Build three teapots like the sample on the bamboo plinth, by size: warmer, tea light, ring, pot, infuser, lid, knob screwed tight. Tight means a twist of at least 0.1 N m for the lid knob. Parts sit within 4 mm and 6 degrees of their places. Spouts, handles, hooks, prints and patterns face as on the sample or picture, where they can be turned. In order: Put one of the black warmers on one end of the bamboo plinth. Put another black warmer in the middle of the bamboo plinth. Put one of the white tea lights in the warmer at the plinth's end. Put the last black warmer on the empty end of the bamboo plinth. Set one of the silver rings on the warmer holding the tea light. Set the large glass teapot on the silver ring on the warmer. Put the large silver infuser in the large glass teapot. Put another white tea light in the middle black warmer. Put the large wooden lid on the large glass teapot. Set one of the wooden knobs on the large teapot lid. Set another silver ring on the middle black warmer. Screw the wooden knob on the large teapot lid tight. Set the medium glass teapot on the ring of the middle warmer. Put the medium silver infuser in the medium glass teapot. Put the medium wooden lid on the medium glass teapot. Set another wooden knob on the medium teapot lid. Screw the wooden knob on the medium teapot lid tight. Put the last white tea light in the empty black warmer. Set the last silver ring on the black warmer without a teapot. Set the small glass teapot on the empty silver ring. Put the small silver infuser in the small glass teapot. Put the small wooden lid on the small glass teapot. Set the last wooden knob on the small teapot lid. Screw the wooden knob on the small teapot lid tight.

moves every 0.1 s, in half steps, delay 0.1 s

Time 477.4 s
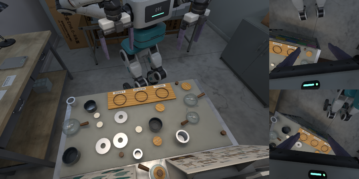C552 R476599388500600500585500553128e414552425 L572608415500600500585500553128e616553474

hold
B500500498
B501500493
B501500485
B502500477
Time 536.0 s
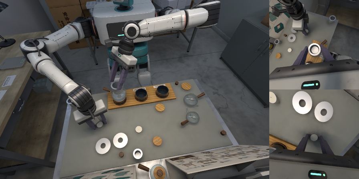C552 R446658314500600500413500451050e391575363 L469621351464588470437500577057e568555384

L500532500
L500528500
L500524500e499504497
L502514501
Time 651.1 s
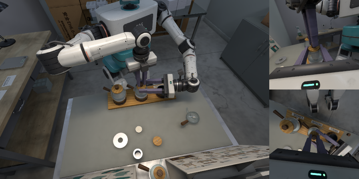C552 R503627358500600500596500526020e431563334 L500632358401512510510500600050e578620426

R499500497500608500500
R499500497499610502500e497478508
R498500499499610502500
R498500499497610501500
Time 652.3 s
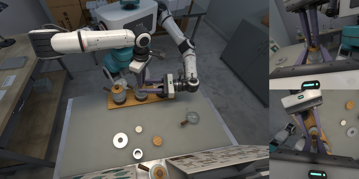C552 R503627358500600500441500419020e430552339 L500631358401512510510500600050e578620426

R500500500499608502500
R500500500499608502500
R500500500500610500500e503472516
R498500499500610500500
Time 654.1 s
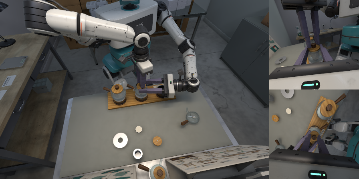C552 R503627358500600500458500591030e431537348 L500632358401512510510500600050e578620426

R500500500499440502500
R500500500500406500500
R501500498500394500500
R500500500500392500500e497524484
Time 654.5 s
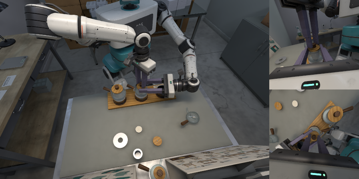C552 R503627358500600500426500567029e431541345 L500632358401512510510500600050e578620426

R500500500500390500500
R500500500500390500500
R500500500500392500500
R500500500500392500500e499520489
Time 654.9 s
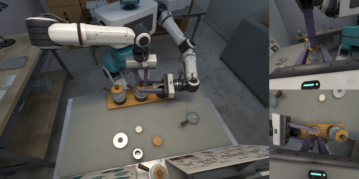C552 R503627358500600500400500491029e431547341 L500632358401512510510500600050e578620426

R500500500500390500500
R502500501500390500500
R500500500500392500500e503520491
R500500500502392501500
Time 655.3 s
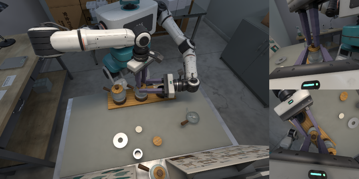C552 R503627358500600499439500421029e430552339 L500632358401512510510500600050e578620426

R500500500500392500500
R500500500500392500500e503518492
R499500502500390500500
R500500500500390500500e502514494
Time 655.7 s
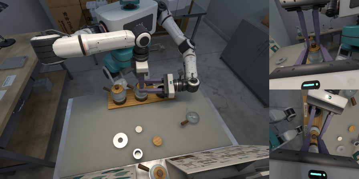C552 R503627358500600500516500401029e431556337 L500632358401512510510500600050e578620426

R498502499500392500500
R500500500500392500500
R500500500499390502500e504512495
R500500500499390502500
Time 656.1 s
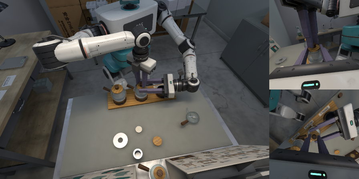C552 R503627358500600500589500454029e431560335 L500632358401512510510500600050e578620426

R500500500500392500500
R500500500500392500500
R500500500500390500500e503512497
R500500500499390502500
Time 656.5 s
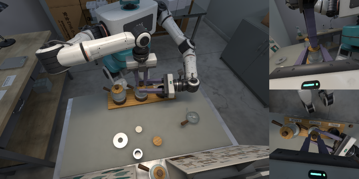C552 R503627358500600500597500524029e431564334 L500632358401512510510500600050e578620426

R500500500500392500500
R500502500500392500500e501512496
R500502500500392500500
R500500500499408502500
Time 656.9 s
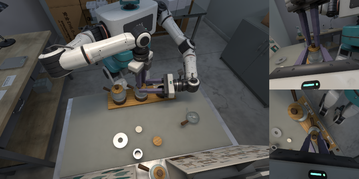C552 R503627358500600500549500587029e432566333 L500631358401512510510500600050e578620426

R500500500500450500500
R500500500500484500500
hold
hold
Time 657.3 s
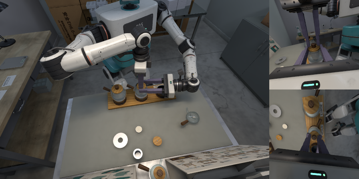C552 R503627358500600500508500600029e432568332 L500632358401512510510500600050e578620426

R500500500500502500485
hold
hold
hold
